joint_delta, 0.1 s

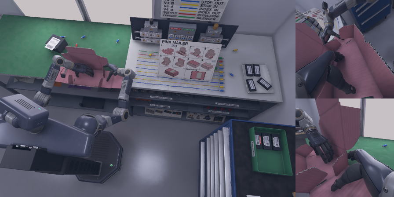R joints 31 44 -29 58 85 -80 -28, 578 -135 873, -22 71 -67, 83 49 25, 96, tips 24 -13 123, 21 102 125, 4 107 125, -12 107 121, -28 105 102. L joints 8 49 -30 70 56 -91 -53, 543 23 865, 2 -2 -100, -14 99 -3, 96, tips 16 12 122, 21 -106 124, 4 -107 125, -13 -107 121, -28 -105 102. Torso joints 521. Base. Camera -122 -560 2140, 38 5 -92, 11 -99 -1

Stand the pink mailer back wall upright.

R503485501503500501478500t488494497i500489503m500500500r499500501l500500500 L493532506506506458535499t496495501i501500500m505508502r500500500l500500501 T499 B500500500
